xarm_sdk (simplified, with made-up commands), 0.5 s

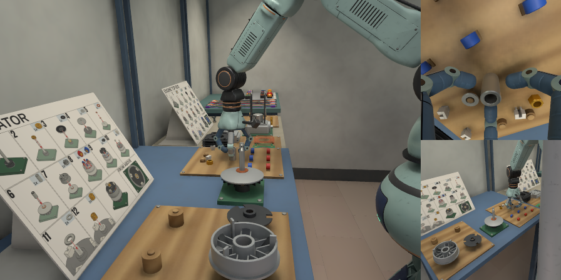R 510 -66 21, 0 0 -100, 64 77 0, 42, tips 0 -29 132, 25 15 133, -25 14 133. Base. Camera 97 789 342, 48 -83 -27, -87 -49 -4
arm.set_servo_cartesian([510.2, -65.8, 20.5, 179.8, 0.1, 140.2])
arm.set_gripper_position(251)
arm.move_thumb(0.0, -29.0, 132.4)
arm.move_index(25.0, 14.5, 132.6)
arm.move_middle(-25.3, 14.4, 132.6)
base.move(0.0, 0.0, 0.0)

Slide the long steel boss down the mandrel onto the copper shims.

arm.set_servo_cartesian([510.2, -65.9, 20.2, 179.8, 0.1, 140.2])
arm.set_gripper_position(101)
arm.move_thumb(0.0, -18.3, 132.6)
arm.move_index(13.7, 8.1, 132.7)
arm.move_middle(-13.9, 7.9, 132.7)
